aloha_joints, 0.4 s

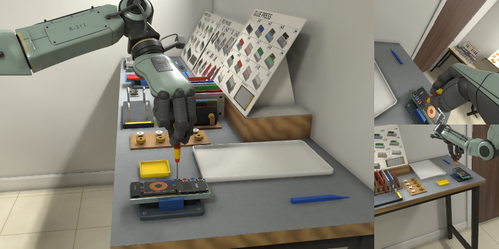R joints 4 18 86 -43 -99 79, 594 -176 139, 0 -9 -100, -3 -100 9, 2, tips 20 44 149, 31 66 150, 8 64 150, -14 51 69. Torso joints 824. Base. Camera 245 -788 425, 49 80 -35, 85 -52 0
[0.066, 0.310, 1.499, -0.743, -1.727, 1.385, 0.02, 0.020, 0.044, 0.149, 0.031, 0.066, 0.150, 0.008, 0.064, 0.150, -0.014, 0.051, 0.069, 0.824, 0.000, 0.000, 0.000]

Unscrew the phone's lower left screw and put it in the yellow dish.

[0.154, 0.127, 1.744, -0.547, -1.374, 0.832, 0.00, 0.020, 0.051, 0.146, 0.031, 0.063, 0.149, 0.008, 0.061, 0.148, -0.014, 0.051, 0.069, 0.824, 0.000, 0.000, 0.000]
